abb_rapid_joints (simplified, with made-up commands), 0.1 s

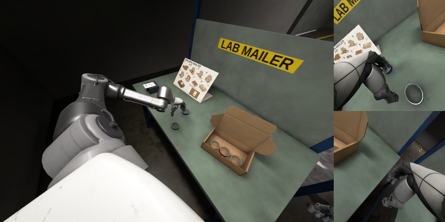R joints 16 77 -53 134 15 -62 81, 487 -348 978, 0 0 -100, 100 -9 0, 50, tips 13 18 134, 25 84 136, 7 84 135, -11 84 131. L joints 29 77 -57 116 35 -42 55, 579 384 971, 0 -1 -100, -98 19 0, 83, tips 11 -1 134, 25 -101 136, 6 -101 135, -11 -101 131. Torso joints 865. Base. Camera 112 56 1566, 51 48 -72, 69 -73 0
T_ROB_R: MoveAbsJ [15.7,76.9,-52.8,133.7,15.3,-62.3,81.5], v10, fine, tool0;
T_ROB_R: g_MoveTo 49.7;
T_ROB_R: Set_thumb [13.2,18.0,134.0];
T_ROB_R: Set_index [25.4,83.9,135.8];
T_ROB_R: Set_middle [7.0,83.8,135.1];
T_ROB_R: Set_ring [-10.9,84.2,131.2];
T_ROB_L: MoveAbsJ [28.7,77.0,-57.4,116.1,35.2,-41.6,55.2], v10, fine, tool0;
T_ROB_L: g_MoveTo 83.3;
T_ROB_L: Set_thumb [10.6,-1.4,133.7];
T_ROB_L: Set_index [24.7,-100.7,135.7];
T_ROB_L: Set_middle [6.3,-101.1,135.1];
T_ROB_L: Set_ring [-11.3,-100.9,131.4];
Set_torso [865.4];
Set_base [0.0,0.0,0.0];

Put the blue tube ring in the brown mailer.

T_ROB_R: MoveAbsJ [15.8,77.0,-52.8,133.7,15.5,-62.3,81.4], v10, fine, tool0;
T_ROB_R: g_MoveTo 50.2;
T_ROB_R: Set_thumb [12.9,18.3,134.0];
T_ROB_R: Set_index [25.1,83.5,135.1];
T_ROB_R: Set_middle [7.0,83.7,135.2];
T_ROB_R: Set_ring [-10.9,84.1,131.2];
T_ROB_L: MoveAbsJ [34.8,73.4,-61.2,106.2,41.6,-37.6,47.4], v400, fine, tool0;
T_ROB_L: g_MoveTo 83.6;
T_ROB_L: Set_thumb [10.7,-0.8,133.9];
T_ROB_L: Set_index [24.7,-100.8,135.6];
T_ROB_L: Set_middle [6.5,-101.4,135.7];
T_ROB_L: Set_ring [-11.3,-101.1,131.4];
Set_torso [864.5];
